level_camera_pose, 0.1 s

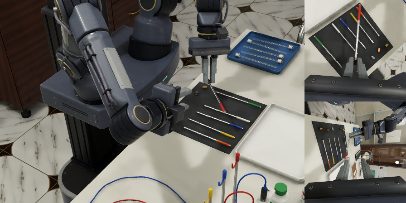R 41 712 896, 53 35 77, 20 -94 29, 30. L 123 814 1114, -3 93 -38, -98 -10 -19, 9. Camera 896, -3 62 78, 100 5 0
R510678474553535577520406529030 L531703529497593462402490481009

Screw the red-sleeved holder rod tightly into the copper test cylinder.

L526705529503594466406491466000
